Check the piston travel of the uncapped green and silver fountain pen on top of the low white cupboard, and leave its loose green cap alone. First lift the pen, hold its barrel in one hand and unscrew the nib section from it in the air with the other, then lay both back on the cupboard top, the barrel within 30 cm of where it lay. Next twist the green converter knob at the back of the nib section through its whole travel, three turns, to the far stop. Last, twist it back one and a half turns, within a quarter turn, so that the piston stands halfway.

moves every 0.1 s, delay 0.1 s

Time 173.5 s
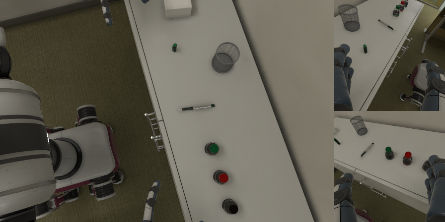C580 R504675218556556561569508429126t500425645i523574647m500574647r477574647e436663114 L466682366551551431425487435126t500576645i523426647m500426647r477426647e358662396

hold
Ri500503499r500503499
Ri500511495r500511495
Ri500517491r500517491
Ri500519489r500519489
Ri500516489r500516489
Ri500512491r500512491
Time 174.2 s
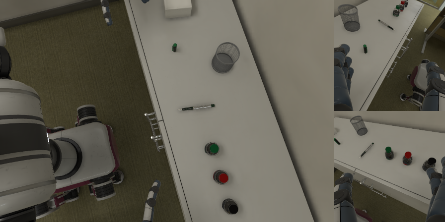C580 R504675218556556561569508429126t500425645i523592637m500574647r477592637e436663114 L466682366551551431425487435126t500576645i523426647m500426647r477426647e358662396

Ri500508493r500508493
Ri500505496r500505496
hold
Li500498499r500498499
Li500490495r500490495
Li500486493r500486493
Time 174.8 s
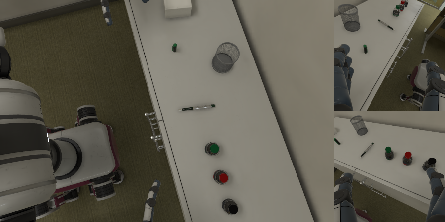C580 R504675218556556561569508429126t500424645i523603629m500574647r477603629e436663114 L466682366551551431425487435126t500576645i523426646m500426647r477426646e358662396

Li500480489r500480489
Li500485491r500485491
Li500487491r500487491
Li500492493r500492493
Li500494495r500494495
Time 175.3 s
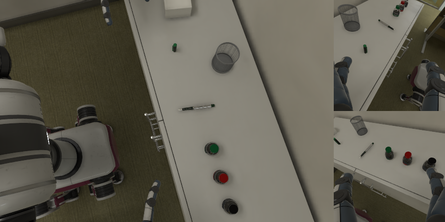C580 R504675218556556561569508429126t500424645i523603629m500574647r477603629e436663114 L466682366551551431425487435126t500576645i523403634m500426647r477403634e358662396

Rt500501500m500499500 Lt500499500m500501500
R504501503499497499500t500509500m500491500 Lt500491500m500509500
R510503507497493498500t500512500m500488500 Lt500488500m500512500
R512506511495490497500t500511499m500489499 Lt500489500m500511500
R510506514494488497500t500509499m500490499 Lt500491499m500511499
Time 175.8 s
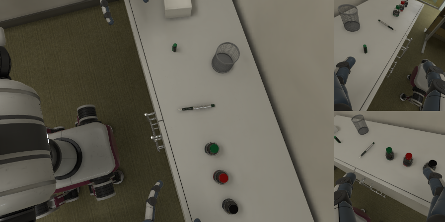C580 R506675219554557563573506432116t500432646i523603629m500565647r477603629e438661115 L466682366551551431425487435116t500568646i523397629m500434647r477397629e358662396

R507505515494487496500t500507500m500489500 Lt500493500m500511500
R505506516494487496500t500506500m500488500 Lt500494500m500511500
R504507516493486496500t500506500m500488499 Lt500494500m500512499
R503507517493486496500t500507499m500488494 Lt500493499m500512495
R502506516494487496500t500508500m500487489 Lt500492499m500512490
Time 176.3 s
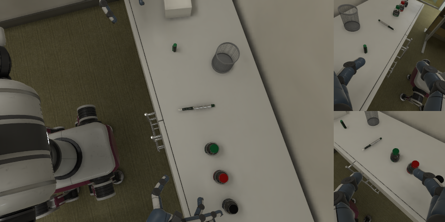C580 R510679227542561567587494451087t500443645i523603629m500548646r477603629e448656119 L466682366551551431425487435088t500557646i523397629m500451646r477397629e358662396

R501505514495489497500t500509500m500487486 Lt500492500m500513486
R500504510496492498500t500509498m500489490 Lt500491498m500511489
Rt500510494m500490495 Lt500491495m500510494
R500500501t500510491m500491498 Lt500490491m500510498
Rt500510488m500494499 Lt500490488m500506499
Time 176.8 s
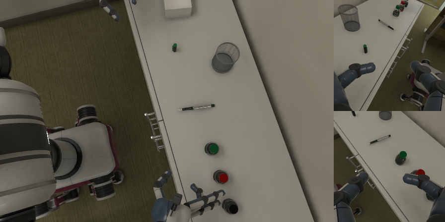C580 R510681233533565568594486467055t500455643i523603629m500528631r477603629e455652123 L466683366551551431425487435057t500545643i523397629m500471631r477397629e358662396

Rt500511489 Lt500488488m500506499
Rt500509492 Lt500490492
Rt500507496 Lt500492496
Rt500506499 Lt500494499m500501500
R503500501501500499500t500505500 Lt500494500
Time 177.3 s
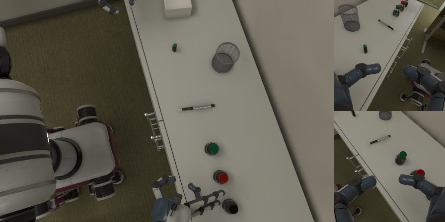C580 R510681233534565568593486467034t500471628i523603629m500522630r477603629e455652123 L466682366551551431425487435032t500529628i523397629m500479630r477397629e358662396

R510499504502501498500t500506500i500499501m500496499r500499501 Lm500503499
R520498508503503497500t500502500i500499500m500499500r500499500 Lt500491497i500503502m500511495r500503502
R530496514504504494500t500503499i500498501m500494498r500498501 Lt500499500i500501500m500501500r500501500
R540495519505504492500t500500501i500501499m500501500r500501499 Lt500494498i500502501m500508497r500502501
R547494524506504489500m500502501 Lt500501502i500498498m500494503r500498498
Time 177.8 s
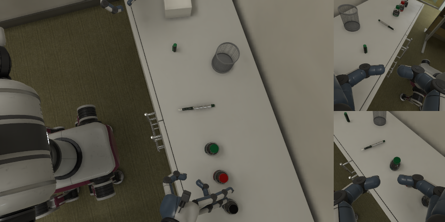C580 R518680237539560570592483464026t500477628i523601630m500520630r477601630e458651126 L466682366551551431425487435018t500521627i523400631m500486628r477400631e358662396

R551494530508502487500e529490528 Lt500501501i500498499r500498499
R551495538509500485500e531488533
R548496545508496483500e533489539
R540498552507491481500e534491546
R529500559505485479500e533493551
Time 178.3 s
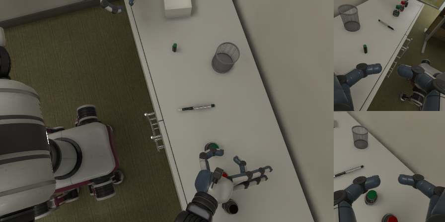C580 R544677255551540576586467460028t500476629i523603629m500522631r477603629e474645142 L466682366551551431425487435024t500522629i523397629m500480631r477397629e358661396

R515503564501479477500e531495557
R500509567496473476500e527498560
R486518567491468477500e522498563
R474530562486465478500e517498567
R467539553480463480500e511497568
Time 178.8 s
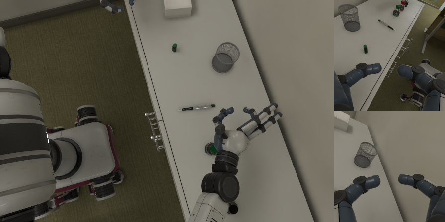C580 R549680288527526593575435497028t500476629i523603629m500522631r477603629e489640173 L466682366551551431425487435024t500522629i523397629m500480631r477397629e358662396

R465545540475463481500e505497568
R468549526471465482500e499497566
R475547513468469483500e494497563
R482542501465473484500e490498559
R491534492465478485500e487500555
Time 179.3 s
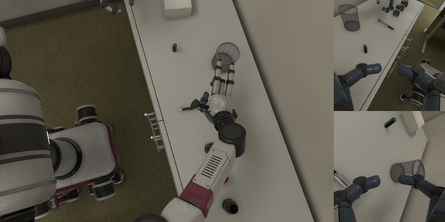C580 R532705307484565574530432567028t500476629i523603629m500522631r477603629e491640208 L466683366551551431425487435024t500522629i523397629m500480631r477397629e358662396

R498525488466483486500e485502550
R504515487469487486500e484502544
R506506488472490487500e484504537
R507499489477493488500e486503530
R506496491482496490500e488502523
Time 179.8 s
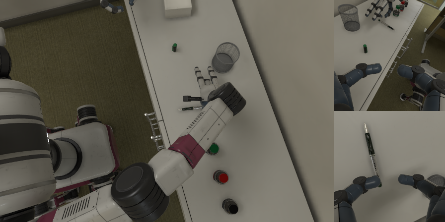C580 R531717300489597520492479598028t500476629i523603629m500522631r477603629e484641232 L466683366551551431425487435024t500522629i523397629m500480631r477397629e358662396

R504496494488498493500e491501516
R502498497493499496500e495501509
hold
hold
hold
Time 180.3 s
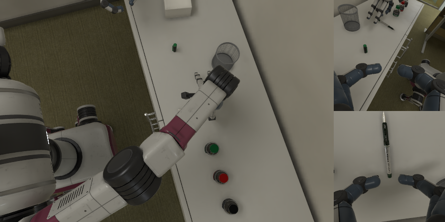C580 R533716297500600500487500599028t500476629i523603629m500522631r477603629e480641239 L466683366551551431425487435024t500522629i523397629m500480631r477397629e358661396

R499512501
R498524501
R498528501
R500523500
R499518500
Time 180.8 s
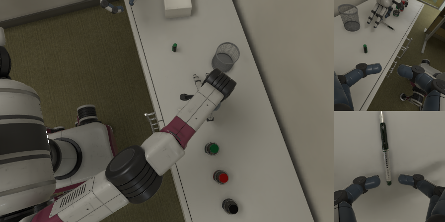C580 R532723297500600500487500599028t500476629i523603629m500522631r477603629e481645240 L466683366551551431425487435024t500522629i523397629m500480631r477397629e358661396

R500513500
R500510500
R500506500
hold
hold
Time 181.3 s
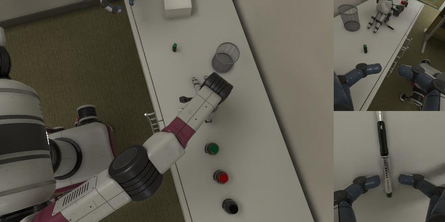C580 R532730297500600500487500599028t500476629i523603629m500522631r477603629e481649241 L466682366551551431425487435024t500522629i523397629m500480631r477397629e358661396

hold
R500501500
R500502500
R500504500
R500505500
R500500500t500499500
hold
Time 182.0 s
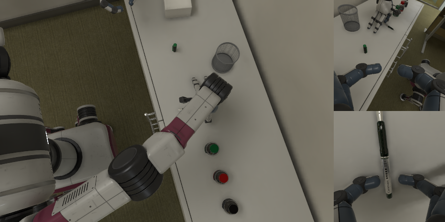C580 R532730297500600500487500599028t500477629i523603629m500522630r477603629e481649241 L466682366551551431425487435024t500522629i523397629m500480631r477397629e358661396

hold
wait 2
Rt500501500
Rt500505500m500495500 L501500499
R500501500 L504500496
Rt500505500m500495500 L508500493501501500500
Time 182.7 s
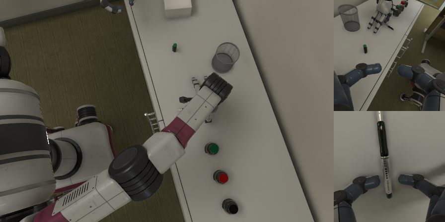C580 R532730297500600500487500599026t500477629i523603629m500521631r477603629e481649241 L466682366551551431425487435024t500522629i523397629m500480631r477397629e358661396

Rm500495500 L510500491
Rt500503500m500495500 L511499490
Rt500503500m500495500 L513499488501501499500
Rt500503500m500495500 L514500487
Rt500504500m500495500 L515500486501501499500
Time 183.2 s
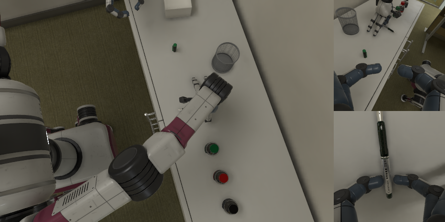C580 R532730297500600500487500599013t500482629i523603629m500513630r477603629e481649241 L471682361550552431424488436024t500522629i523397629m500480631r477397629e363658396

Rt500504500m500495500 L515500487
Rt500500499i500499501m500499499r500499501 L515499487501501499500
Rt500503498i500496503m500494496r500496503 L514499487
Rt500506496i500494505m500489493r500494505 L515499486501501499500
R500498500501501500500t500507495i500494505m500488492r500494505 L515499486
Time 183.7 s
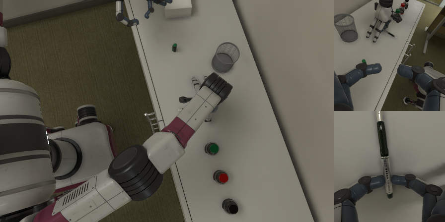C580 R532730297500600500487500599008t500484629i523602630m500510630r477602630e481649241 L479682354550552431423490437024t500522629i523397629m500480631r477397629e371653397

R500489500503503501500t500509496i500494505m500487493r500494505 L515499487502501500500
R501479499505507502500i500494505r500494505 L514500487
R501474499508511502500i500493505r500493505 L514499486501501499500
R500477500510513503500i500493504r500493504 L515499486501501499500
R500483499511514504500i500493504r500493504 L515499487501501499500
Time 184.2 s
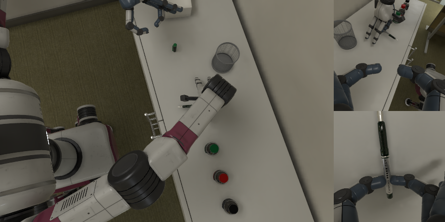C580 R532723297499600508497492600005t500486628i523593637m500508630r477593637e482642236 L487682346549554431421492439024t500522629i523397629m500480631r477397629e380648396

R500488499511514504500i500493504r500493504 L515500487
R500490499511514504500i500493504r500493504 L515500487501501499500
R500490500511514503500i500493504r500493504 L514500487
R500491500511514503500i500493503r500493503 L515499486501501499500
R500490500511514504500 L515499486
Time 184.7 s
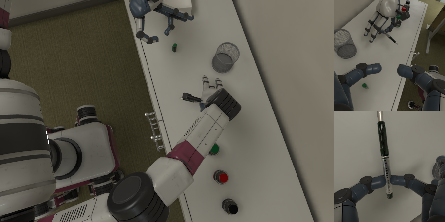C580 R532716297497596528523473594005t500486628i523582643m500508630r477582643e485633225 L495681339548554431420494440024t500522629i523397629m500480631r477397629e389644394

R500490499511514504500 L515499487502500499500
R500491499511514503500 L514500487
R499491500511514503500 L514499487501501499500
R499490500511514504500 L515500487
R499491500511514504500 L515500487501501500500e518499494
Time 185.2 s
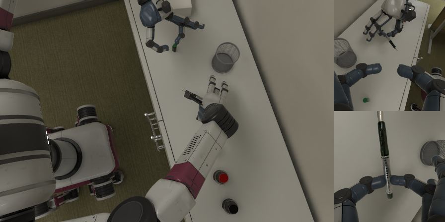C580 R532711298502588547548458577005t500486628i523577645m500508630r477577645e486627214 L503681332548555431419496441024t500522629i523397629m500480631r477397629e398640391

R500490500512514503500 L514499486501501500500
R500490499511514503500 L513499488501501499500
R499490500511514504500 L512499489
R499491500511514504500 L511500489501501499500
R500491500511514503500 L511500490
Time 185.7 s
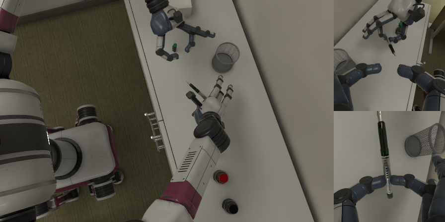C580 R532705298511577562568449552005t500486628i523577645m500508630r477577645e485623204 L510681325547556431418498443024t500522629i523397629m500480631r477397629e407639388

R499491500511514503500 L510500491501500500500
R499491500511513503500 L509499492501500500500
R499492501510512503500 L508499493
R500493501508510503500 L507500494501501499500
R499494501506508502500 L506500495
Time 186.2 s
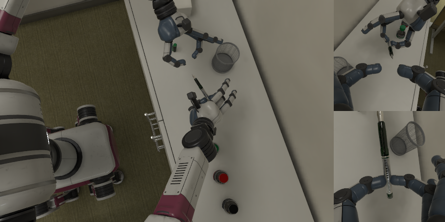C580 R532700298524565572581445523005t500486628i523577645m500508630r477577645e484621198 L515680321546557432417499444024t500522629i523397629m500480631r477397629e413637384

R499496500505506501500 L504500496
L502500497
R500500500501501500500
hold
hold
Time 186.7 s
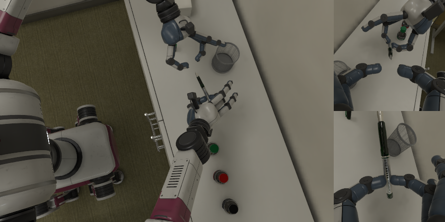C580 R532699298529560575583446511005t500486628i523577645m500508630r477577645e484620196 L517681319546557432417500444024t500522629i523397629m500480631r477397629e416637383

hold
L504505494507508490500t500498500m500501500
L508510488514517479500t500496499i500501501m500505498r500501501
L510512485517521474500t500497500i500500499m500503500r500500499
L509511486517521474500t500497499i500501500m500504498r500501500
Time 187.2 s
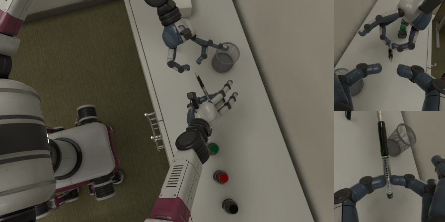C580 R532698299529560574583446511005t500486628i523577645m500508630r477577645e484620196 L519682316546557432412518455021t500520628i523398629m500481630r477398629e418639382

L508509487517520474500t500499501i500499499m500500501r500499499
L507508489517520474500t500498499i500498499m500504498r500498499e509516498
L506508490518521474500t500500501i500496497m500499501r500496497e506516499
L505507492518521474500m500499501
L504505493518521475500
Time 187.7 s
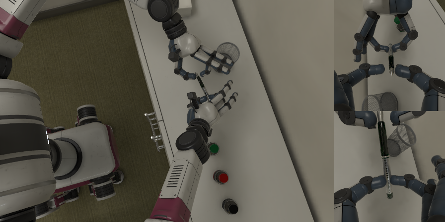C580 R532698299529560574583446511005t500486628i523577645m500508630r477577645e484620196 L523687310547556432425566502015t500518628i523399631m500485629r477399631e423647381

L503503495516519476500i500499499r500499499
L501502498510512485500
hold
hold
L500500500500500500500
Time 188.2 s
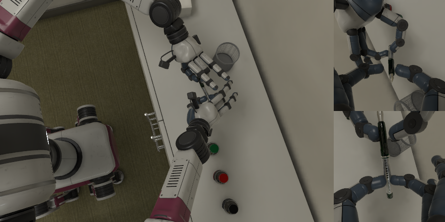C580 R532698299529560574583446511005t500486628i523577645m500508630r477577645e484620196 L524689308548556432454581535017t500518629i523399631m500484630r477399630e425651381

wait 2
Lt500495500m500504500
Lm500505500
Lt500495500m500505500
Lt500496500m500505500
Lt500496500m500505500
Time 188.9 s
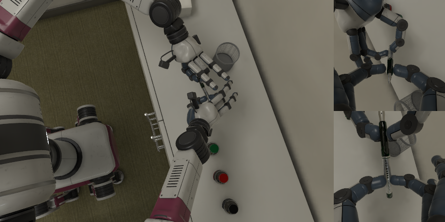C580 R532699299529560574583446511005t500486628i523577645m500508630r477577645e484620196 L524689308548556432454581535009t500514629i523399631m500488631r477399630e425651381

Lt500501499m500501499
Lt500499498i500500499m500504497r500500499
Lt500496496i500503503m500508494r500503503
L500500500499499501500t500494496i500506505m500510494r500506505
L500500500496495506500i500507505r500507505
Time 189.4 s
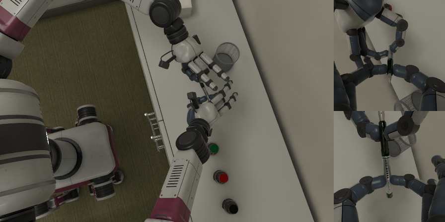C580 R532698299529560575583446511005t500486628i523577645m500508630r477577645e484620196 L524689308548556432454581535005t500513628i523402633m500491629r477402633e425651381

L500499500491490512500t500494497i500507505r500507505
L500500500483480524500i500506504m500509496r500506504
L500500501476472534500i500507504r500507504e499487498
L500500501473468539500t500493497i500507504m500510495r500507504
L500500501472467540500i500506504r500506504
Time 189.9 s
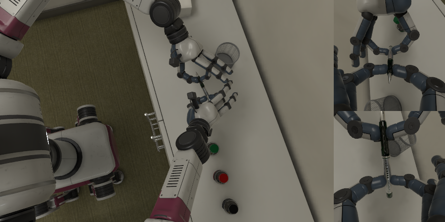C580 R532699299529560574583446511005t500486628i523577645m500508630r477577645e484620196 L524689308548556432420559493004t500513628i523412640m500491630r477412640e425647380

L500500501472467540500i500506503r500506503
L499501500473467540500e501484494
L500501500473467539500
L499500500472467539500i500503501r500503501
L499500500472467540500
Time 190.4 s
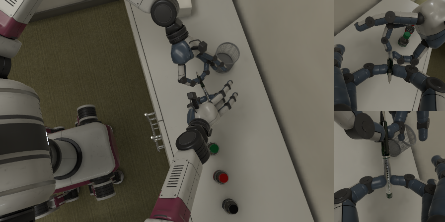C580 R532699299529560574583446511005t500486628i523577645m500508630r477577645e484620196 L524689308548556433431477432004t500512629i523420644m500491630r477420644e425638377

L499500500472467540500
L500500500472467540500
L500500500472467539500
L500500500472467539500
L499500499472467539500e501485490
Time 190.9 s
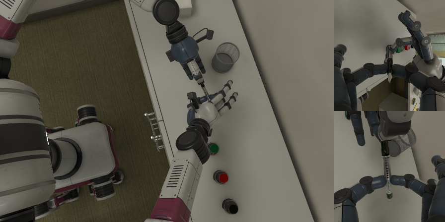C580 R532698299529560574583446511005t500486628i523577645m500508630r477577645e484620196 L524690308548556432515419443004t500512629i523421645m500491630r477421645e426628372

Rt500507496m500486491 L499500499472467540500
L499500500472468540500
L500499500473468539500
L500499500473467539500
L500499499472467540500e504486484
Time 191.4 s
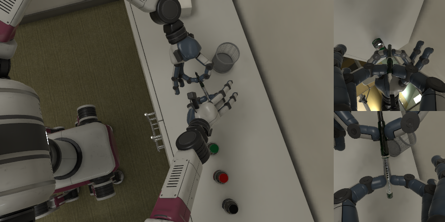C580 R532699299529560574583446511005t500486628i523577645m500508630r477577645e484620196 L524689308547556432583447514004t500512629i523421645m500491630r477421645e428620365

L500500499474469537500e504484480
L500500500484480523500
L501500500494493509500
hold
hold
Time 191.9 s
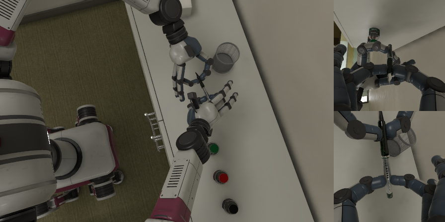C580 R532698299529560574583446511005t500486628i523577645m500508630r477577645e484620196 L524689308547556432584495554004t500512629i523421645m500491630r477421645e429614357

hold
Lt500495497m500508496
L500500500501500499500t500498499m500503499
L499500500502502497500t500501500m500499500
L500500500504505494500t500502500m500498500
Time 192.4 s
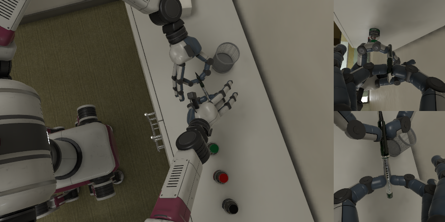C580 R532699299529560574583446511005t500486628i523577645m500508630r477577645e484620196 L524689308548556433584494554005t500513629i523421645m500490631r477421645e429614357

L500501500512514483500t500504500m500497500
L500501500521524471500t500505500m500496500
L500500500525530464500
L500500501526531463500t500502500i500491495m500497500r500491495
L500500501526531463500i500484491r500484491
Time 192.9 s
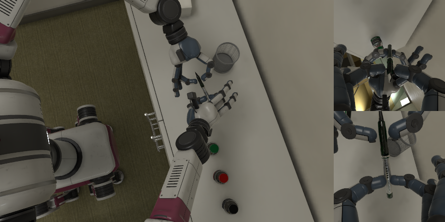C580 R532698299529560575583446511005t500486628i523577645m500508630r477577645e484620196 L524689308547556432582445512015t500518629i523421645m500486631r477421645e428618362

L500500501526531463500i500484490r500484490
L501500500525531463500i500486490r500486490
L501500500525531464500i500491493r500491493
L501500501526530464500
L500500500526530463500i500496497r500496497
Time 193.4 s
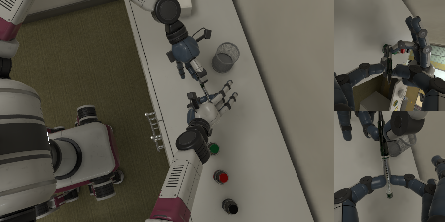C580 R532699299529560574583446511005t500486628i523577645m500508630r477577645e484620196 L524690308547557432519419445016t500518629i523401632m500484631r477401632e427625369

L500499500525531463500
L500500500525531463500
L501500500526530463500e498519511
L500499500526530463500
L500499500526531464500
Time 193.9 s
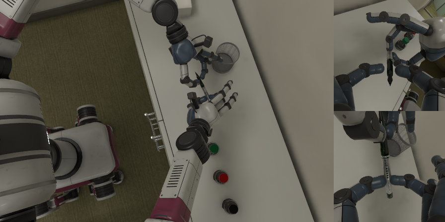C580 R532698299529560574583446511005t500486628i523577645m500508630r477577645e484620196 L524689308548556433437468429016t500518629i523398629m500484631r477397629e425633375

L500500500526531464500
L501500499525531463500
L500499499525531463500
L499499500526530463500
L500500500526530463500
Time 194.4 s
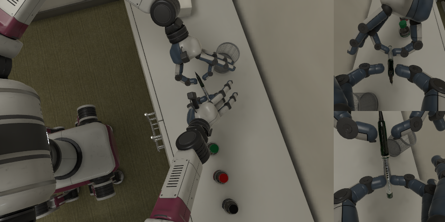C580 R532698299529560574583446511005t500486628i523577645m500508630r477577645e484620196 L524689308548556432414547479016t500518629i523398629m500484631r477398629e425642378

L500500499526531464500
L500500499524529466500e500518504
L500500500515518478500
hold
L500499500501501499500
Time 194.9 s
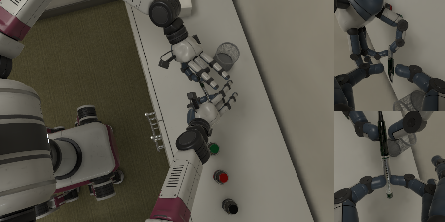C580 R532699299529560574583446511005t500486628i523577645m500508630r477577645e484620196 L524689308548556433454581535016t500518629i523398629m500484631r477398629e424650381

hold
Lt500495500m500504500
Lm500505500
Lt500495500m500505500
Lt500496500m500505500
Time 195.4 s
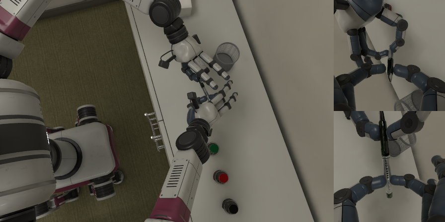C580 R532699299529560574583446511005t500486628i523577645m500508630r477577645e484620196 L524689308548556433454581535009t500515629i523398629m500488631r477398629e424649381

Lt500501500m500505500
Lt500500499m500503498
Lt500497497i500504504m500506496r500504504
Lt500493495i500506505m500509493r500506505
L500500500499499501500i500506505m500509494r500506505
